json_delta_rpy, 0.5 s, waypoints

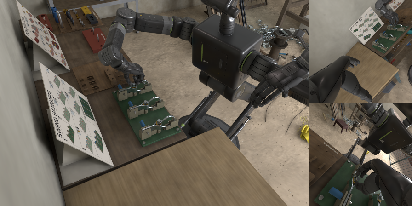R 455 -187 85, 0 1 -100, -98 20 1, 18, tips 15 30 124, 24 63 126, 6 64 125, -10 40 66, -21 39 60. L 326 367 311, 0 0 -100, -87 49 0, 96, tips 15 12 123, 21 -106 124, 4 -106 125, -13 -107 122, -28 -104 102. Base. Camera 999 546 861, -48 -52 -71, -75 67 2

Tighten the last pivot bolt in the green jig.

{"right": {"position": {"x": 0.7, "y": 0.5, "z": -3.2}, "rotation": {"roll": -0.9, "pitch": -0.1, "yaw": 26.4}, "grip": 0.03, "thumb": {"thumb_x": 0.1, "thumb_y": 7.7, "thumb_z": 0.1}, "index": {"index_x": 0.2, "index_y": -10.3, "index_z": -0.7}, "middle": {"middle_x": 0.0, "middle_y": -8.2, "middle_z": -0.1}, "ring": {"ring_x": 0.0, "ring_y": 0.9, "ring_z": -0.6}, "little": {"little_x": 0.7, "little_y": 0.6, "little_z": -0.8}}, "left": {"position": {"x": 0.3, "y": -0.6, "z": 0.4}}}
